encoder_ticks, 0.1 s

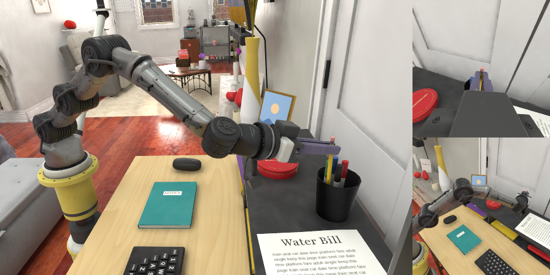R joints 30 55 -9 75 98 47 -117, 709 -215 294, 91 31 -26, 31 -95 -3, 6. Camera 502 -715 562, -8 90 -43, 100 6 -5
2394,2677,1946,2898,3160,2587,719,6

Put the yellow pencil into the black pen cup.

2393,2696,1961,2899,3192,2591,672,0
